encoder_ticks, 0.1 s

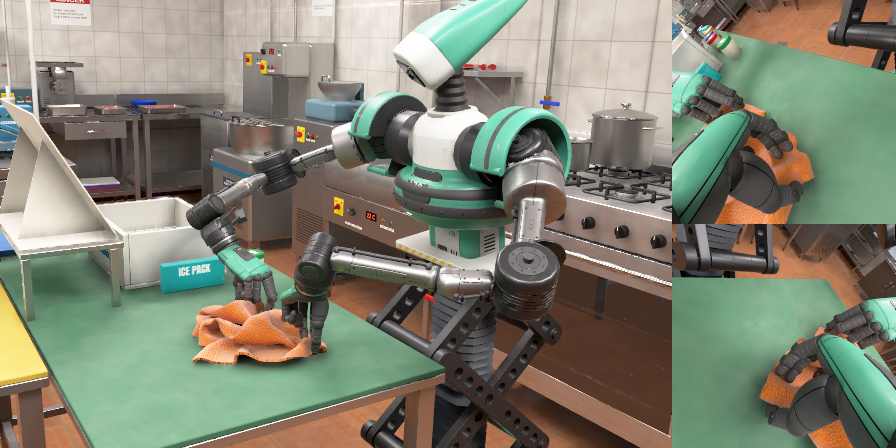R joints 65 47 -69 92 105 -81 -84, 431 -134 16, 0 1 -100, -52 85 1, 34, tips 15 22 124, 24 72 125, 6 71 125, -10 41 66, -21 39 60. L joints 55 42 -61 101 93 -75 -62, 411 67 17, -1 0 -100, 32 95 -1, 35, tips 15 -21 124, 24 -72 125, 6 -71 125, -10 -40 66, -21 -39 60. Torso joints 235. Base. Camera 1044 1118 548, -53 -82 -24, -84 54 3
2782,2580,1262,3095,3246,1126,1091,34,15,22,124,24,72,125,6,71,125,-10,41,66,-21,39,60,2675,2527,1357,3200,3102,1195,1343,35,15,-21,124,24,-72,125,6,-71,125,-10,-40,66,-21,-39,60,235,0,0,2048

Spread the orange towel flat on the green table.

2782,2579,1260,3093,3241,1127,1091,26,15,26,124,24,67,125,6,66,125,-10,41,66,-21,39,59,2676,2525,1355,3198,3099,1194,1343,27,15,-26,124,24,-67,125,6,-68,125,-10,-40,66,-21,-39,60,235,0,0,2048
